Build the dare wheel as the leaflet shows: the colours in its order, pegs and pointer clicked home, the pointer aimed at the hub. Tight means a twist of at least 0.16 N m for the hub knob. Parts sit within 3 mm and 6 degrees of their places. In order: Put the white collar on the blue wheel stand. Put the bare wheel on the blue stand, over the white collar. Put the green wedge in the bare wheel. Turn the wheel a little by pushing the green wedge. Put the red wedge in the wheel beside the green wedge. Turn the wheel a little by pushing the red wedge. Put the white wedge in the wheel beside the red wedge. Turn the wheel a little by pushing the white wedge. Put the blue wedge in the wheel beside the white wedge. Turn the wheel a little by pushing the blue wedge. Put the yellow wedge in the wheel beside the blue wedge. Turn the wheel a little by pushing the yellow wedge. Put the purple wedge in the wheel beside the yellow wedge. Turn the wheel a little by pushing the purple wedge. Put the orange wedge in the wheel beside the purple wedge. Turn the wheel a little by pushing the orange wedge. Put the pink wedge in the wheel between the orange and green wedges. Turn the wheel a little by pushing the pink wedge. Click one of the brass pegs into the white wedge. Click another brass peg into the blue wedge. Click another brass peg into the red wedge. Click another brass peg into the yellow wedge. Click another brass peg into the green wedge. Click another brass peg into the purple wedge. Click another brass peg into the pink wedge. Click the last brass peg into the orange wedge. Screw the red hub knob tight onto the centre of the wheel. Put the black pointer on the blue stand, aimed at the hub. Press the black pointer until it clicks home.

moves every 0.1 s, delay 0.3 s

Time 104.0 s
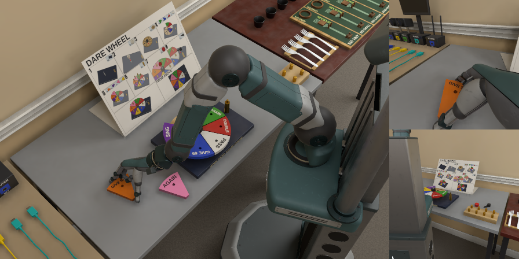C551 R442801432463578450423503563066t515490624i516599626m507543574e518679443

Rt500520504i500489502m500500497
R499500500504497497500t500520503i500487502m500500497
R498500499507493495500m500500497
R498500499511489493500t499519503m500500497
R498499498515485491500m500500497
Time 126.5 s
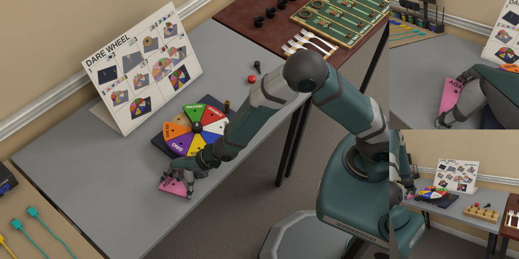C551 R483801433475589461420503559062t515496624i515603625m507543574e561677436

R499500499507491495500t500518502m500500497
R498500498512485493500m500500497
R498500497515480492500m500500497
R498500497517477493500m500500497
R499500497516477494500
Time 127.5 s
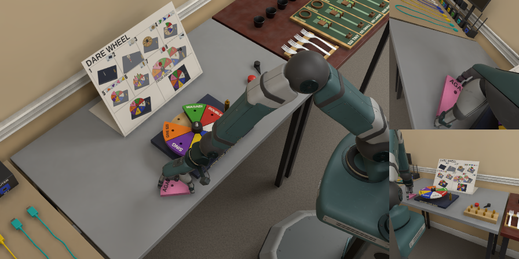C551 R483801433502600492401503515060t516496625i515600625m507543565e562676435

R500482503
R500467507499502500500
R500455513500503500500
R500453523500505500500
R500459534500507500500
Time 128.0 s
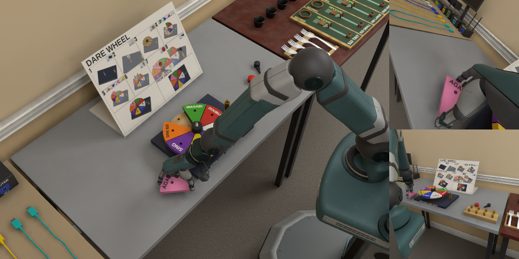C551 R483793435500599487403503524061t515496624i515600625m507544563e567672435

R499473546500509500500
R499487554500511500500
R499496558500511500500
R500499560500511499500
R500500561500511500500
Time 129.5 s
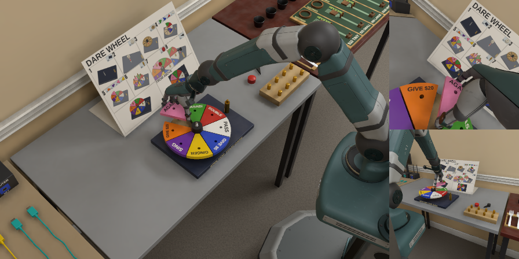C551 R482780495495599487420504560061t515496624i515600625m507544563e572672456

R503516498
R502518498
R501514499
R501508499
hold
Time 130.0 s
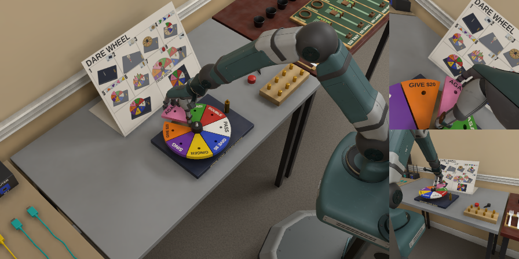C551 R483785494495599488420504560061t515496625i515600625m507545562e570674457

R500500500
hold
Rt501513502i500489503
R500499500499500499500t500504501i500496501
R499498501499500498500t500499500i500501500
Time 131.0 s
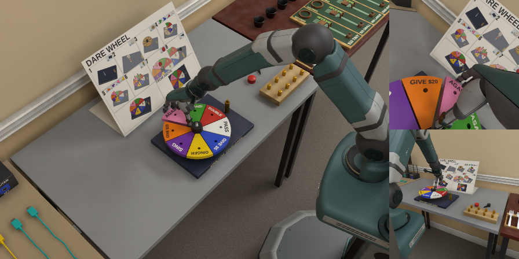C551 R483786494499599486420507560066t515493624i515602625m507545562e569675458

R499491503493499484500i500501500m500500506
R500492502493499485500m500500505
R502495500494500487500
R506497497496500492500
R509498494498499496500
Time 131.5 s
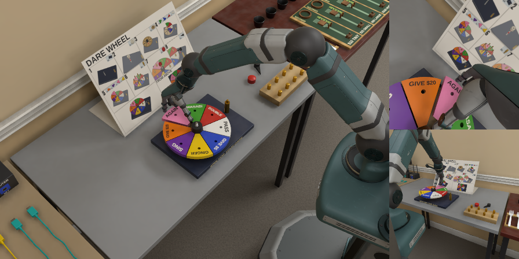C551 R483782495523594474425534556071t515488623i515605624m507544573e564681461

R509499493
R506499495
R502500495500499500500
R498500494500497499500
R494500489500494499500
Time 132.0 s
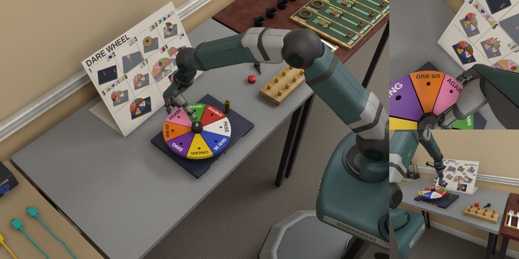C551 R487781493531591471427542554072t515488623i515607623m507543574e564681460

R492501483501492500500i501496502
R492500478501490500500
R493500474501489499500i501495502
R496501475501490499500i500494502
R499500478501491499500
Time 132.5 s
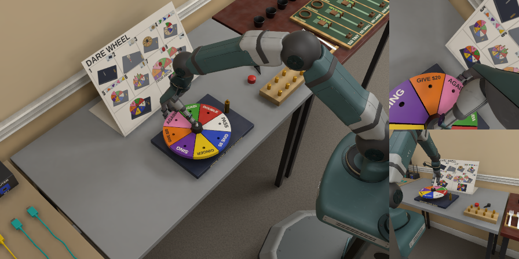C551 R483781486534591476421542546073t515488623i516608623m507543574e562681457

R501500484500494499500i499494502
R502500490500497499500
hold
Ri498495501
hold
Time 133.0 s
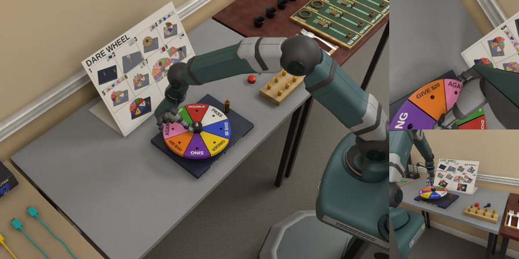C551 R482781476538591483416542535072t515488623i517606624m507543574e562680453

Ri497495501
R503501500500500499500
hold
R503500501
hold
hold
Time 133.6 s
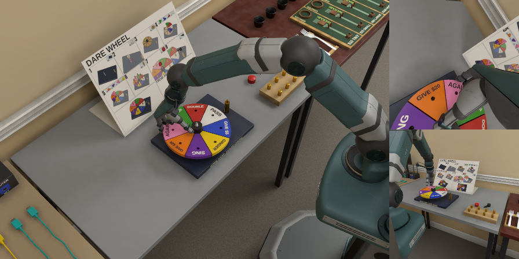C551 R482781476538591483416542534071t515488623i516605624m507543574e562680453

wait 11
Ri498496500
Ri498497500
Ri498497500
Ri498498500
Ri498498500
Ri498499499
hold
Ri498499499
Ri498499499
R502500501t500506501i499499500
R498500501t500512501i500499500
R494499501500500500500t500514501
R493493501t500513500
R496487501t500512500
R504484504500501501500t500513500
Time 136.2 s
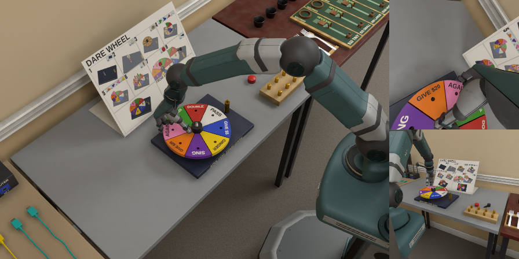C551 R480781476538591483416542534059t515499624i515603625m507543574e561681453

R514484509501502502500t500515500
R530486517502505504500t500504500i500498501
R544490524502507506500t500506499i500491502m500500498
R551495528503508507500t500502500i500490500m499500500
R553500530504509507500t500501500i500491499m500500501
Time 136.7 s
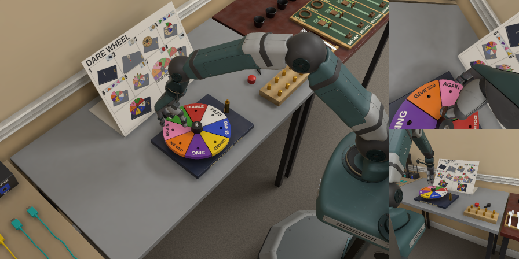C551 R486774480535592483416539538040t515517624i515601625m507543574e568674453

R554503531504510507500t500501501i500494499
R555503531504511506500t500501500i500491499
R556503531505511506500i500488500
R555503532505512506500t500502500i500488500
R555503532505513506500t500502500i500489500
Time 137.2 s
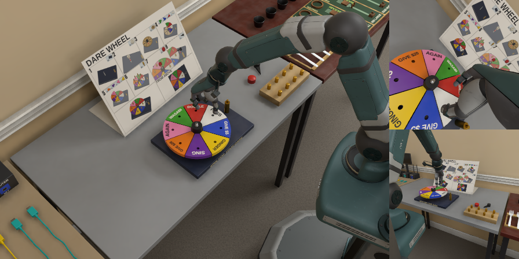C551 R514774495519597485420524555031t515519625i515586625m506543575e588662453

R556504532506513505500t500503500i500495500
R556504532506513505500t500501500
R556504532507514504500t501508499i501493499m500500498
R556504532507515504500t501500500i500499500m499500500
R556505532507515504500t500506499i500493499m500500499
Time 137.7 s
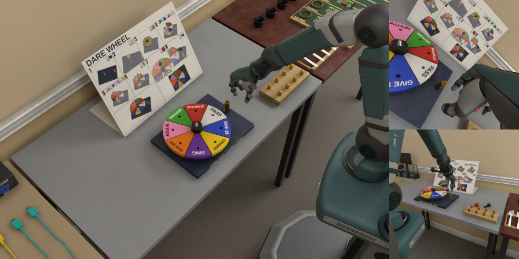C551 R542776511504600493434508575021t515522624i515572625m507543575e603656452

R554509530507514503500t499497500i499502500m500500501
R548514527507513502500
R535516520505509501500
R522514513503505500500
R511509507
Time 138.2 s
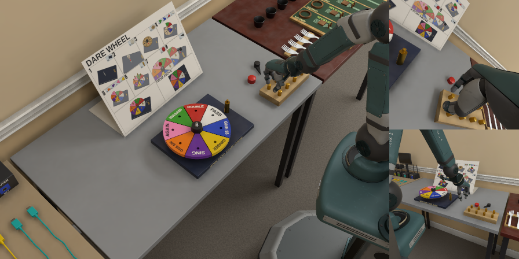C551 R570780526496600505456494590017t515524624i515570625m506543574e609656455

R504503503501501500500
hold
hold
hold
R500502500t500501500
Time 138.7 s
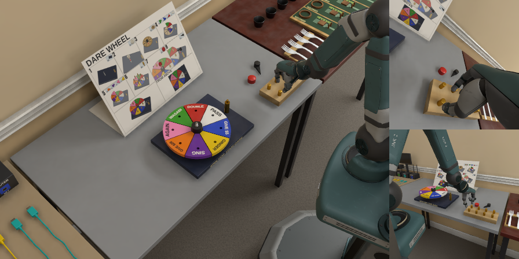C551 R575784529496600508461491592019t515523624i515571625m506543574e609658460

R500510500t500504500i500496500
R500518500
R500520501t500504500i500496500
R500518500t500503500i500496500
R500511500t500503500i500496500
Rt500503500i500496500
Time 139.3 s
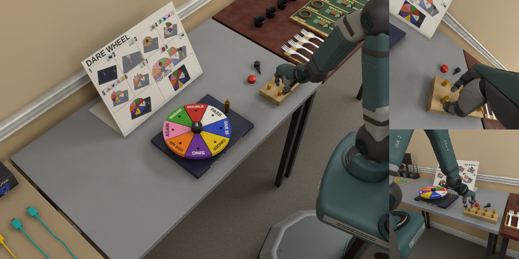C551 R575790530496600508461491592014t515526624i515567625m506543574e607660466

Rt500503500i500496500
Rt500503500i500496500
Rt500498500i500496500
Ri501496500
Ri501495500
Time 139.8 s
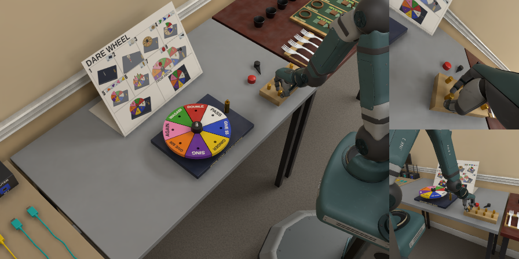C551 R575793530496600508461491592007t515531624i515561625m506543574e605662469

hold
Rt500501500i500499500
Rt500505499i500496498m500500499
Rt501510498i501492497m500500497
Rt501514497i502487495
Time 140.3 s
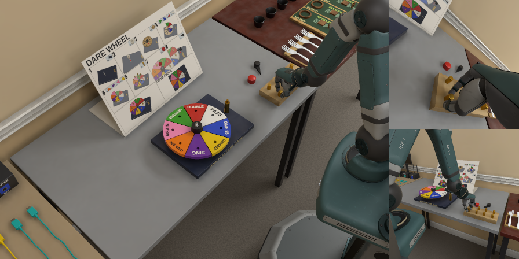C551 R575793530496600508461491592007t515528624i516557626m506543574e606662469

R500498499m500500497
R500491499i502487495m500500497
R499480499t501512496m500500497
R496464497500499500500m500500497
R490453493500497500500m500500497
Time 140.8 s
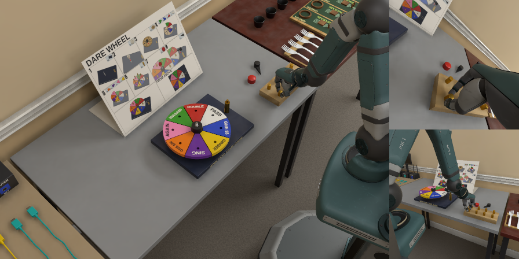C551 R575791529496600508461491592003t515532624i516555625m506544570e606661467

R477462480500492500500
R464478467500487499500m500500497
R457491460499484500500
R455498456499483500500m500500497
R450501459499483500500
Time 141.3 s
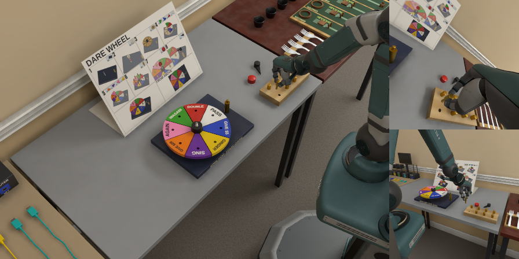C551 R566773521496600508450491586003t515532624i516555625m507544566e613654447

R445501465499484501500
R440501474499485501500t502512496m500501499
R438501480500486501500
R437502483500487501500
R440502485500489501500
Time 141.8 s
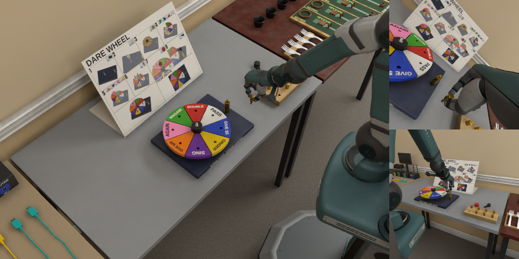C551 R540772503494600506427492568003t515532624i516555625m507544563e607654445

R456506488499492500500
R473510492
R487509495500498501500
R495504497
hold
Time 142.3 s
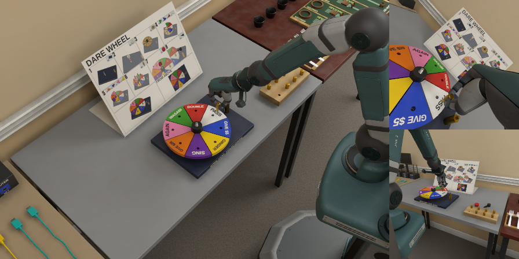C551 R515774498494600505417492555003t515532623i516555625m507545563e595658449

hold
R499502501
R498503501
R499504501
R500504500
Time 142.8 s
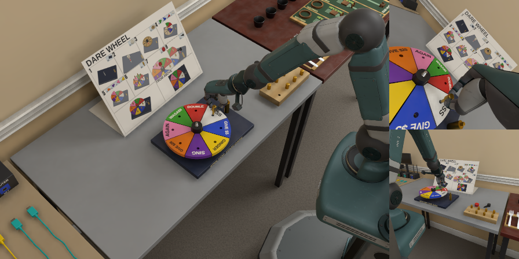C551 R513776497493600505416491554003t515532623i516555625m507545563e592660451

R500505500
R500504500
R500502500
hold
R500500500
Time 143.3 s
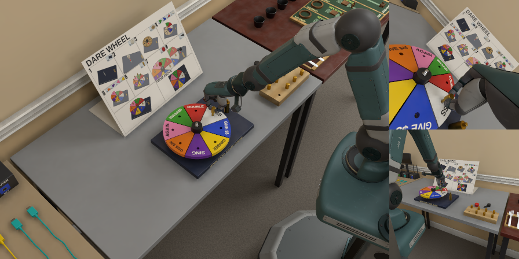C551 R513778497493600505416491554003t515532623i516555625m507545563e590661452

hold
Rt502516495i503485494
R500503501t504525490i505476488
R501506501t504529488i506472485
R501508501t504529488i505472485
R501509500
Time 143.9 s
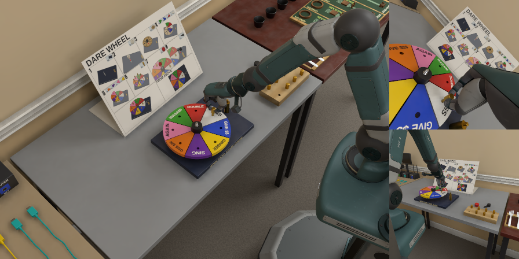C551 R513779497493600505416491554003t515532623i517555625m507545563e590661452

R500510500
R500510500
R501509500
R501511500
R501511499
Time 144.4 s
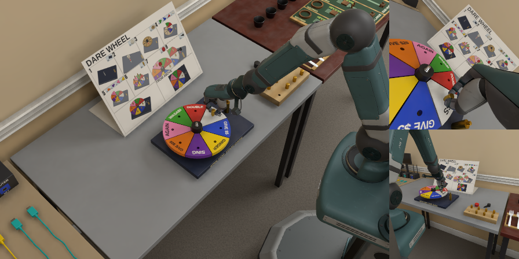C551 R513782497492600505416491554002t515533623i517555625m507545563e587662454

R501511499
R501508499
R501506500
R501504500
R502502499
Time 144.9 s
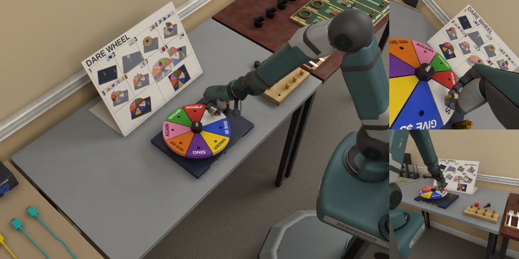C551 R513783497492600505416490554002t514533623i517555625m507545563e587662454

hold
hold
hold
R500504500
R500506500
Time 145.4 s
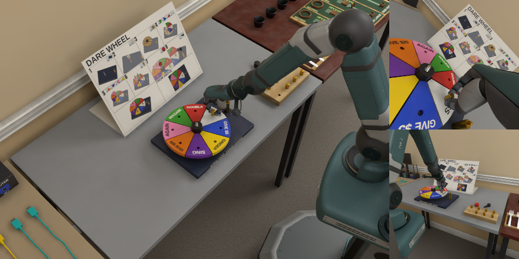C551 R513782497492600505416491554002t515533623i517555625m507545563e588662454

R501510500
R501514499
R501515499
hold
R502504499
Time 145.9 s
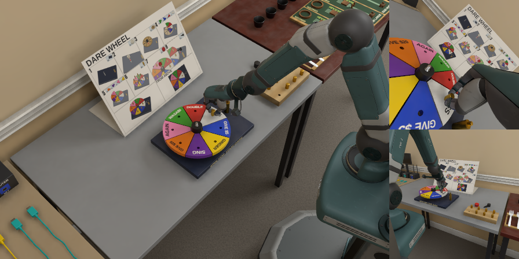C551 R513783498492600505416490554002t514533623i517555625m507545563e587663454

R501500499
R501498500
R501497500
R500498500
hold
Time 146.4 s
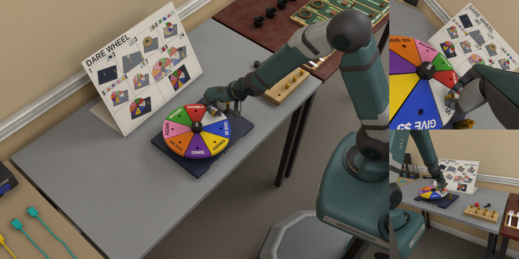C551 R513784497493600505416491554002t514533623i517555625m507545563e587663454

hold
hold
R500499500t502515495i502485494
R500498500t500499500i500499500
R500496500t500498500i500502500
R501494500t500496500i500504500
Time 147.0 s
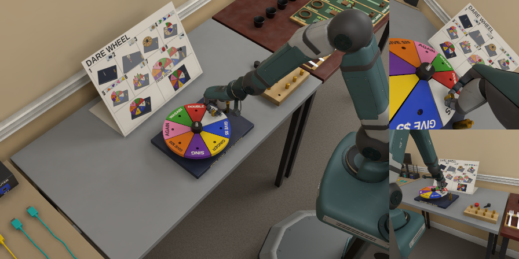C551 R513783497493600505416491554002t514533623i516555625m507545563e587662454

R501490500t501491500i500512500m500500502
R501487501500501500500t501490500i499515500m500500504
R506488504500502500500t501495500i499510500m500499504
R515491509500504500500m500498508
R528495516500507500500t500501501m500499507
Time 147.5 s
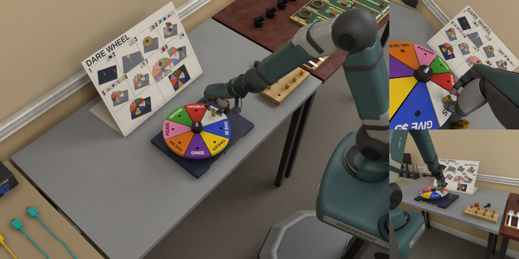C551 R513779497493600505416491554017t514524624i516567625m507545565e590661452

R540498523500510500500
R547501528500512500500
R550504530500513500500m500500501
R551505531500514499500
R552505532500514499500
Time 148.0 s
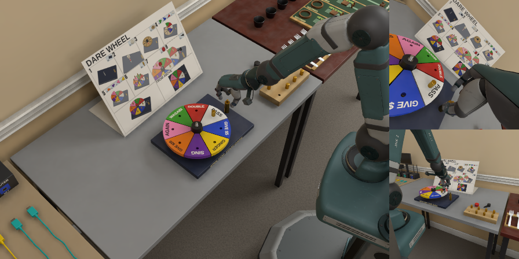C551 R529776507493600506425491566019t515523625i515571625m507543573e599658452

R553505532500515499500
R553504532501515499500
R553504532501515499500
R553505532500515499500
R552506531500515499500
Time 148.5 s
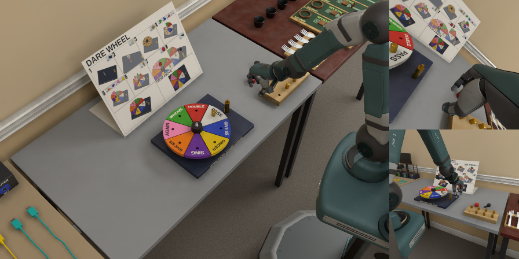C551 R556779522495600507445491583019t515523625i515571625m507543574e606657455

R548508528501513500500
R536509521501510500500
R524509514500506499500
R513506507
hold
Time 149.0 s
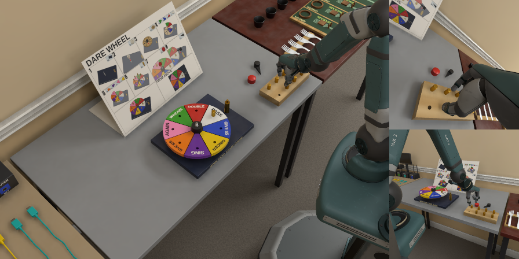C551 R580782536496600508467491594019t515523625i515571625m507543574e611658462

hold
hold
R501501501
hold
R500505500t501506500i500496500
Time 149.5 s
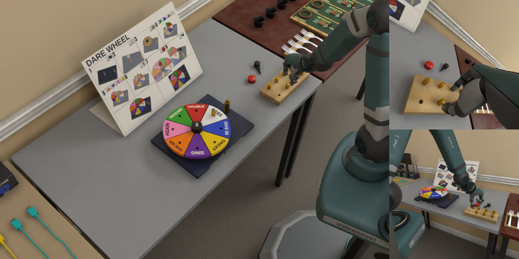C551 R583784538498600508469492595019t515523625i515571625m507543574e611659464

R500514500
R500520500t500506500i500496500
R500520501t500505500i500496500
R501514500t500504500i500496500
R501506500t500505500i500496500
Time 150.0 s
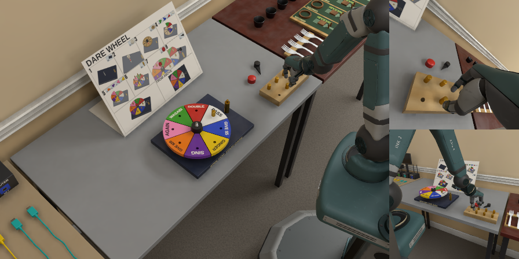C551 R583789538498600508469492595012t516528625i515567625m507543574e610661469

Rt500505500i500496500
R500500500t499505500i500496500
Rt499505500i500496500
Rt500502499i500499500
Rt501507497i501494498
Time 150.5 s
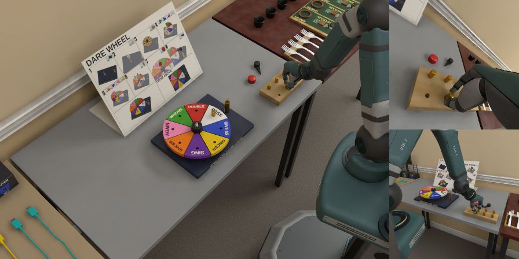C551 R583793538498600508469492595003t515535625i515562625m507543574e608663472

Rt502512495i502489496m500500497
Rt501515495i502486495
Rm500500497
R500494500m500500497
R499485500m500500497
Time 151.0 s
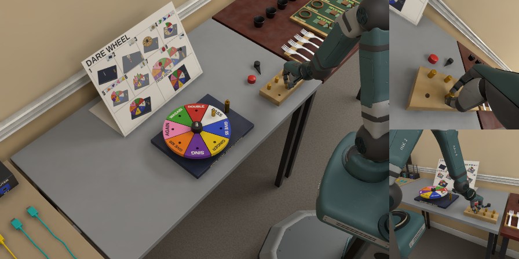C551 R583793538498600508469492595000t515536624i516560625m507543572e608663472

R497471498t502513495m500500497
R494457494500498500500
R484457485500495500500m500500497
R469470473500490500500
R459486465500487500500m500500497
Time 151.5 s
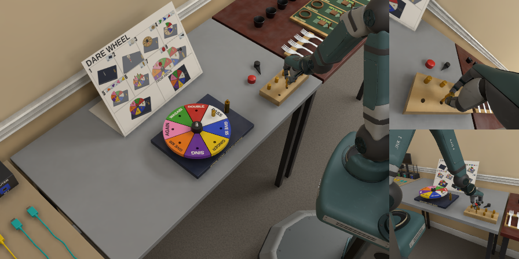C551 R582781537497600508468491594000t515537624i516560625m507544568e612658461

R454496460500485500500
R452499458500484500500
R451500457499483500500t501513496m500501498
R450501457499483501500
R450501457499483501500
